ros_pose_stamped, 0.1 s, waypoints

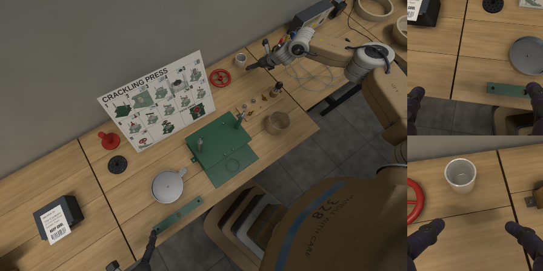R 553 -529 89, 45 -24 -86, -46 -89 1, 78, tips 0 -47 146, 0 47 147. L 390 364 203, 50 -5 -87, -10 -100 0, 126, tips 0 75 146, 0 -74 147. Base. Camera 333 130 855, 21 -26 -94, -75 -66 1
right_pose: {position: {x: 0.5526, y: -0.5287, z: 0.0887}, orientation: {x: 0.938, y: -0.228, z: 0.254, w: 0.065}}
right_gripper: {position: 0.0778}
right_thumb: {thumb_x: 0.0000, thumb_y: -0.0474, thumb_z: 0.1460}
right_index: {index_x: 0.0000, index_y: 0.0470, index_z: 0.1468}
left_pose: {position: {x: 0.3901, y: 0.3642, z: 0.2034}, orientation: {x: 0.965, y: -0.047, z: 0.259, w: 0.014}}
left_gripper: {position: 0.1261}
left_thumb: {thumb_x: 0.0000, thumb_y: 0.0745, thumb_z: 0.1460}
left_index: {index_x: 0.0000, index_y: -0.0741, index_z: 0.1465}
base: {forward: 0.0000, left: 0.0000, turn_left: 0.000}

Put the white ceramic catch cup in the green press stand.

right_pose: {position: {x: 0.5559, y: -0.5326, z: 0.0843}, orientation: {x: 0.938, y: -0.227, z: 0.254, w: 0.063}}
right_gripper: {position: 0.0786}
right_thumb: {thumb_x: 0.0000, thumb_y: -0.0479, thumb_z: 0.1465}
right_index: {index_x: 0.0000, index_y: 0.0472, index_z: 0.1468}
left_pose: {position: {x: 0.3932, y: 0.3597, z: 0.2035}, orientation: {x: 0.965, y: -0.047, z: 0.258, w: 0.012}}
left_thumb: {thumb_x: 0.0000, thumb_y: 0.0746, thumb_z: 0.1460}
base: {forward: 0.0563, left: -0.0406, turn_left: 0.043}
